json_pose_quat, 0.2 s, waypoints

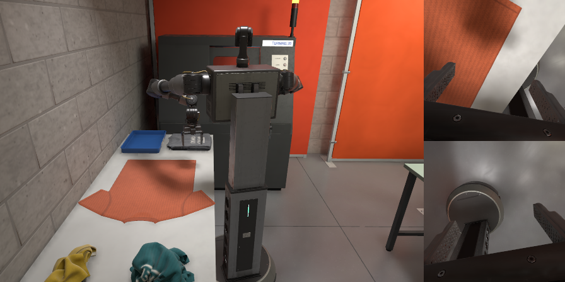R 328 -265 182, 0 0 -100, 1 -100 0, 110. L 309 230 192, 0 0 -100, 0 -100 0, 110. Base. Camera -1401 501 934, 90 -21 -39, -23 -97 1
{"right": {"position": [0.328, -0.265, 0.182], "rotation": [0.001, -1.000, -0.003, -0.001], "gripper": 0.110}, "left": {"position": [0.309, 0.230, 0.192], "rotation": [0.002, -1.000, 0.000, -0.002], "gripper": 0.110}, "base": [0.000, 0.000, 0.000]}

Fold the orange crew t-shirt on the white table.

{"right": {"position": [0.330, -0.264, 0.182], "rotation": [0.000, -1.000, -0.003, 0.000]}, "left": {"position": [0.310, 0.231, 0.192], "rotation": [0.001, -1.000, 0.000, -0.001]}, "base": [0.008, 0.000, 0.094]}
